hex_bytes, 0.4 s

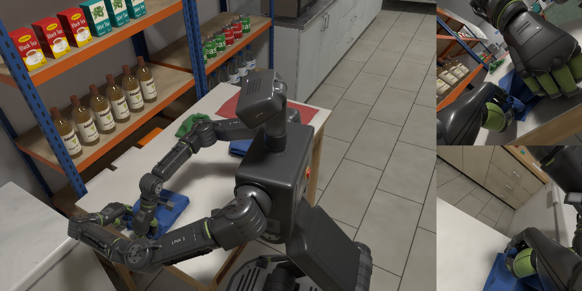R -339 1037 748, 13 98 15, -64 20 -74, 0, tips 16 45 119, 21 58 123, 5 59 123, -12 61 122, -27 63 109. L -452 1035 820, 16 95 28, -51 32 -80, 2, tips 17 -46 119, 21 -62 124, 4 -63 123, -12 -63 121, -28 -65 110. Base. Camera 1872, -6 64 77, 100 10 0

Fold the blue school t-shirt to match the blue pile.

8087C1823894801801FFF8068127F78077E27F68047DD7F98007DB8017FF7E08008027D682E9058017F6FFF8067E57F97FD8277F18008257F68008247FF806824800800800800
